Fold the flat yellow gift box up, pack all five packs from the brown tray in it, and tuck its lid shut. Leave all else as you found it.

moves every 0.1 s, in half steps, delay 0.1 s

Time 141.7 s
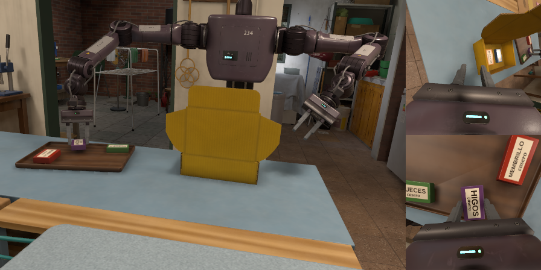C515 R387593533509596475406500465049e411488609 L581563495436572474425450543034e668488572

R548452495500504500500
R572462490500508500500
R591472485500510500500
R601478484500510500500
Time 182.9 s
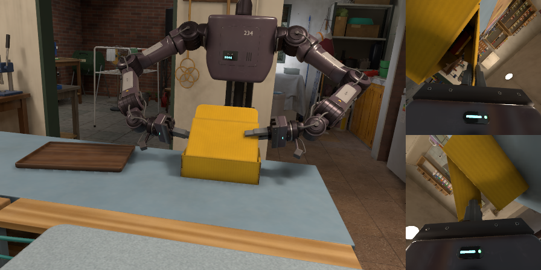C515 R496574511595511470510579560000e422524602 L538567498402517507482420443008e647525554

R472478510492494515500
R470468511491492521500
R477456507489490526500
R490448503487486529500
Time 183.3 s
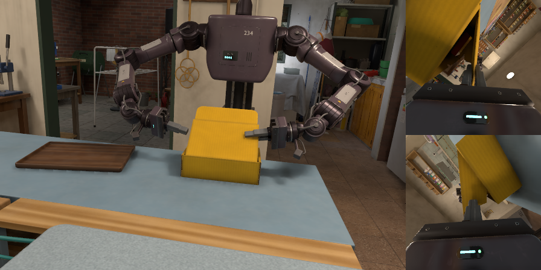C515 R489569513594522473496584555000e418517603 L538567499402517507482419444008e648525555

R498444501488486530500
R501442498486488531500
R510448499486486531500
R521454500486486531500
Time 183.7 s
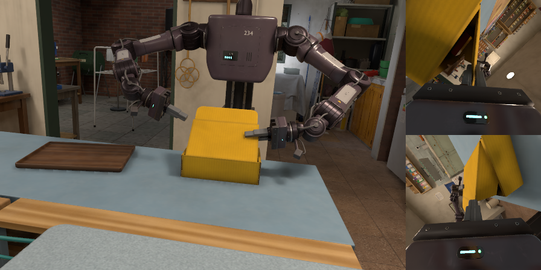C515 R489557513589541479472585544000e415507602 L538567499402517507482419444008e648525555

R542464503486486531500
R557476505488488530500
R566482504488488530500
R569482503486486531500
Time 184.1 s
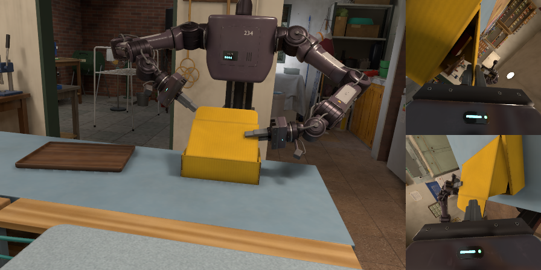C515 R499550513579559483448579532000e415504597 L538567499402517507482419444008e648525555

R569482503485486529500
R570482505487488529500
R571488507487488529500
R569494508488490524500
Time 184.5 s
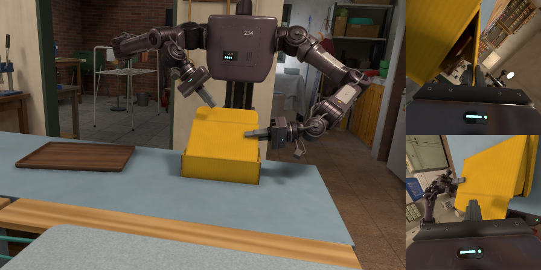C515 R514546513565574484429568519000e420503583 L538567499402517507482419444008e648525555

R567502510491492519500
R561506512494494516500
R546506510495496512500e534492457
R529504506495496505500
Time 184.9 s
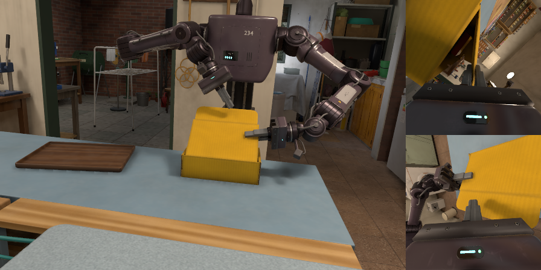C515 R528547515555582483419557510000e429502569 L538567499402517507482419444008e648525555

R514502504499498502500 L502504499499500498500
hold
hold
hold
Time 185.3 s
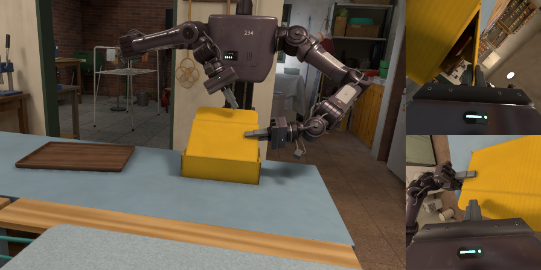C515 R531548515553583482417555509000e432501565 L538567499402517507482419444008e648525555

hold
hold
R498500501
hold
R498500501
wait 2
R497508513493498504500 L500498500504500499500
R498516521488496508500 L500494500506500498500
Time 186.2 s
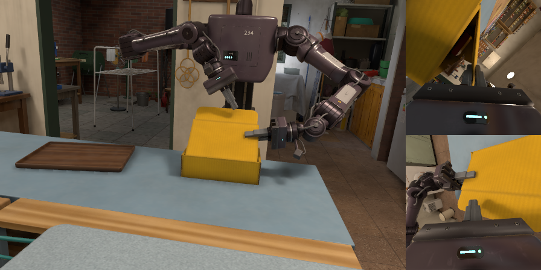C515 R531548515554583482417556509000e432501565 L538567499402517507482419444008e648525555

R500518523482498511500
R502518520479500512500
R501524518479500512500
R500530516480502512500
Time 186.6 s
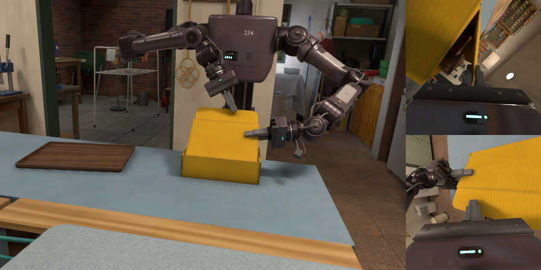C515 R531551518547584472413550501000e431502567 L538567499402517508481420443008e648525555

R499534513480504512500
R498538509480504512500
R497540503480502512500 L498494501501500502500
R498542501480504512500 L499496502499500502500
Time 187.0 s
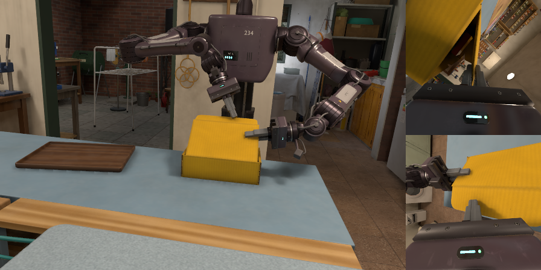C515 R531558520539582457409542496000e431505567 L538567499402518508481420443008e648525555

R497538497480504512500 L499498504498500501500
R497534497480504512500 L499498504498500501500
R496532495482504509500 L500498506496500501500
R496532493484504509500 L500500506497500503500
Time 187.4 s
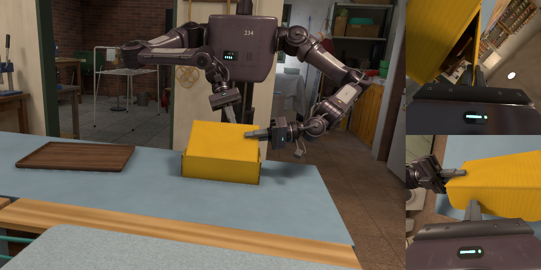C515 R531565519531577444406533492000e433510567 L538568499402518507481418446008e648525555

R497530488486504508500 L498500507497500503500
R495528489489502505500 L498500507494500502500
R495526489490500503500 L498500507494500502500
R495526489492502502500 L498502507494502502500
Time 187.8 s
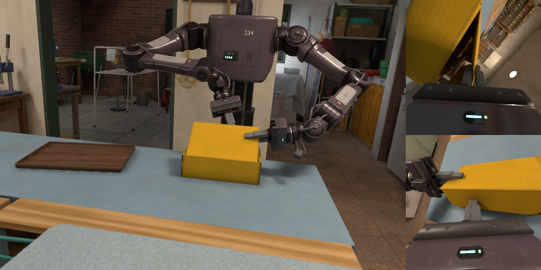C515 R531570517526571434404527491000e433512569 L538569500402518506482415450008e648525556

R496524493494502502500 L498502509492502502500
R495522497496500501500 L499506511490500503500
R496520499496500501500 L499508511488500503500
R496518501496500501500 L499508513488502501500
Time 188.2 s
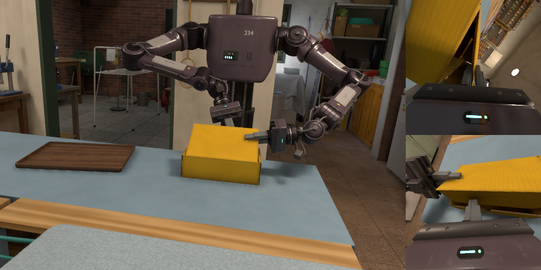C515 R531574516525568431404525490000e432510568 L538570500401517505483412456008e649525557

R496518501 L499508511488502501500
R496516501498502501500 L499508511488502501500
R496514501 L499508511490502501500
R499510502 L499508511490502503500
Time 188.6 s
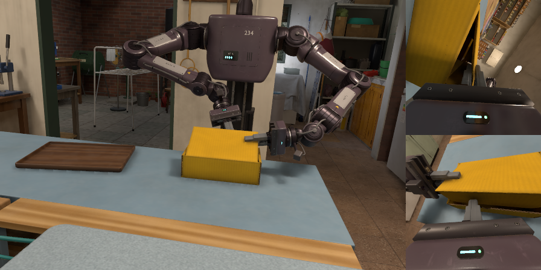C515 R531577517525566429404525490000e433509567 L538572501401516503484408464008e649526557

R498506501
hold
hold
R500482508502498499500 L500500506
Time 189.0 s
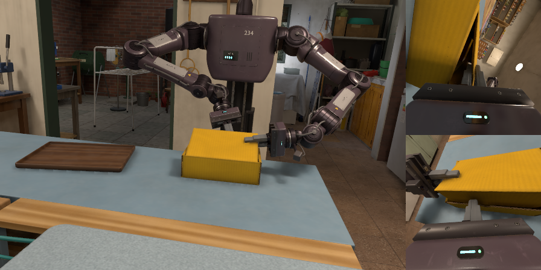C515 R531579517524566429404524490000e434509566 L538573501401515502486407468008e649526558

R502466516504498499500 L499500504498500501500
R499456511506500500500
R493456506513500501500e502536520
R484456496515502500500e512530507 L499502504498500499500
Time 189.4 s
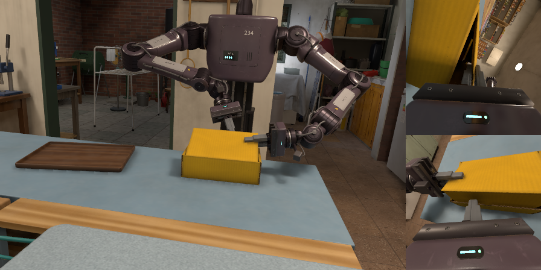C515 R531573519525569432404525490000e432512570 L538573501401514502486406468008e649526558

R479460483519504501500
R476470474523504502500 L501500502498500499510
R476486467524502504500 L501498502498500499509
R479502471521502502500
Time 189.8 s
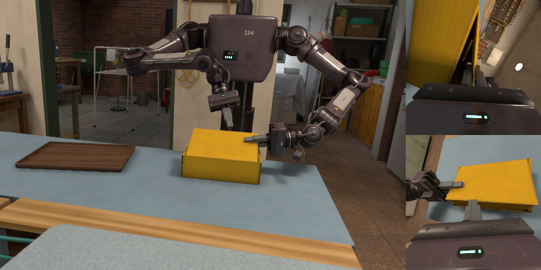C515 R527565516524577441404526495000e435516568 L538573502401514502486406468008e649526558

R484512482519502501500
R490512494513502503500
R494508500 L503496503
L513494503
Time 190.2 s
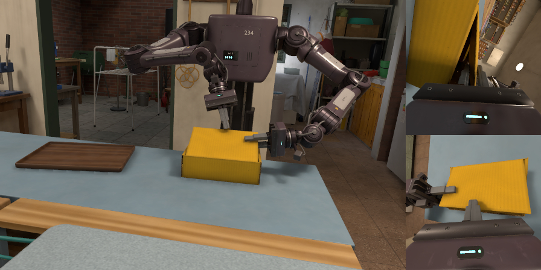C515 R524566511522585452403525500000e437514565 L538573502401515502486406469017e649526558

R496504501 L527492501
L537490500
L548490501
R497504503 L554488501
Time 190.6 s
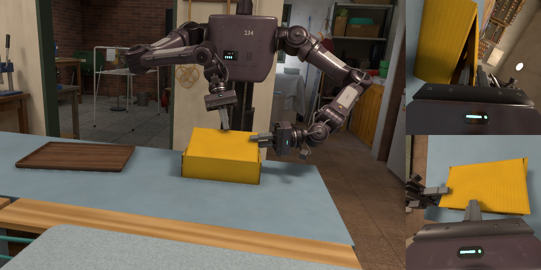C515 R524566511522585453403525500000e438514565 L544572501401515502485406469017e652523560

R497508505 L559484502
R498516509 L559478504500500500540
R499526513 L557466503500502500540
R500532515 L551458502500502500540
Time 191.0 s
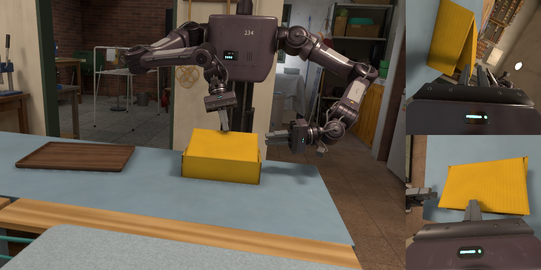C515 R523568512521585453403525501000e437514565 L557569501401515501485406469017e658517564

R502534514 L540452503500500500540
R501532512 L526460505500500500540
R501528510 L511478503501500502540
R498524507 L502494501501500502535
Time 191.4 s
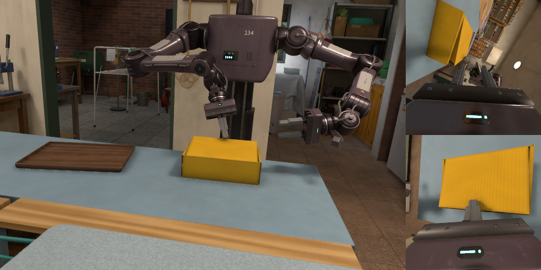C515 R524575514521585453403524500000e437518568 L566560501401515502485406469045e663509567

R499520504 L498498501500500500500
R499516504
R499510502
R499506502
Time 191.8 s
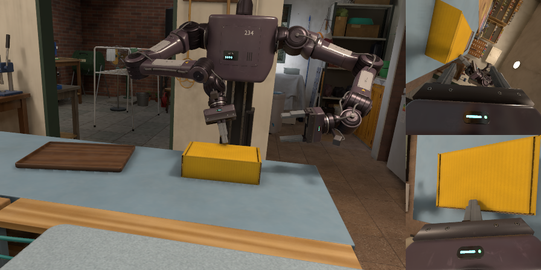C515 R524580514521585453403524500000e436520570 L567559501401515502486406469080e663508567

hold
R499502502
hold
hold
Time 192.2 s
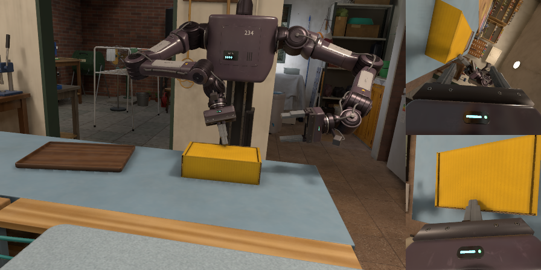C515 R524581514521585453403524500000e436520570 L567559501401514502486406469080e663508567

hold
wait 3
R497490505
R496478509500500500540
R486460516500500500540 L499498502
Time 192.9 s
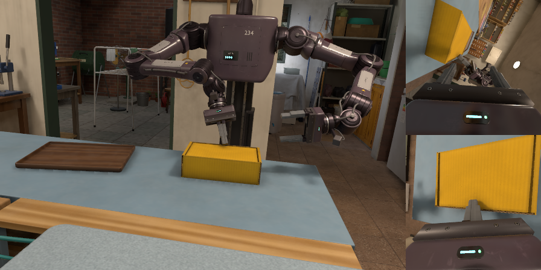C515 R524580515521586453403524500000e436520570 L567559501401514502486406469080e663508567

R474450526500500500540
R456444537500500500540
R444442543500500500540
R442446543500500500540
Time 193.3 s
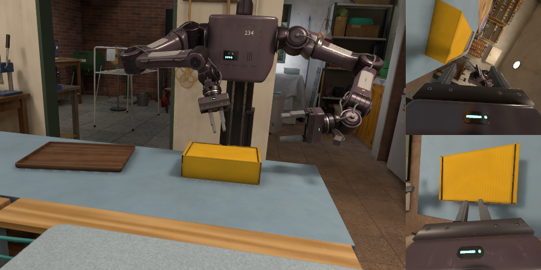C515 R517569521522585453403525500030e431515572 L567559501401514502486406469080e663508567

R445450542500500500540e453442538
R459462532500500500528e463446531
R472474520
R487488512
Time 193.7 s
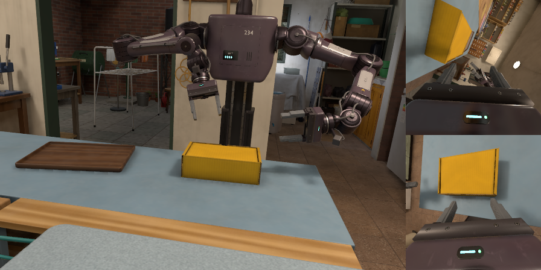C515 R507559529522585452403525500080e421505581 L567559501401515502486406469080e663508567

hold
hold
hold
hold
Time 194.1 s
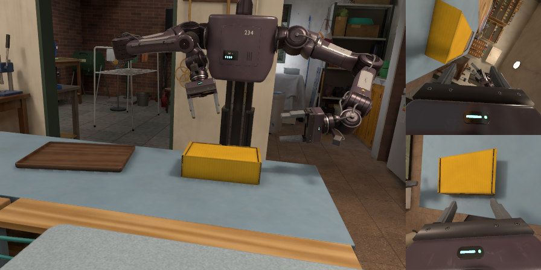C515 R506558530522585453403525500080e420503583 L567559501401515502486406469080e663508567

hold
hold
hold
hold
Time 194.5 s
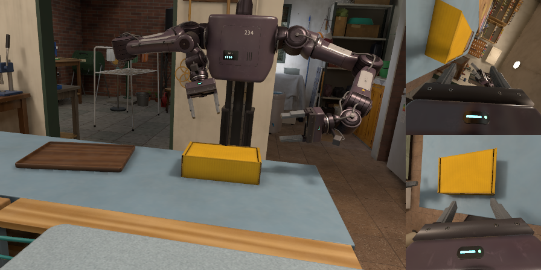C515 R506558530522585453403525500080e420503583 L567559501401515502486406469080e663508567

hold
hold
hold
hold
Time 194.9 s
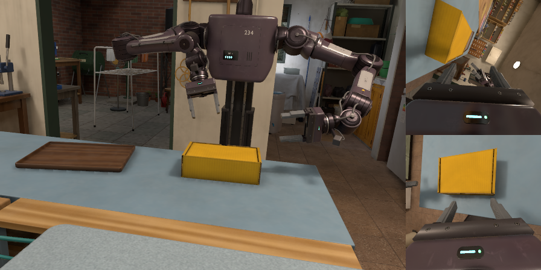C515 R506558530522585453403525500080e420503583 L567559501401515502486406469080e663508567

done
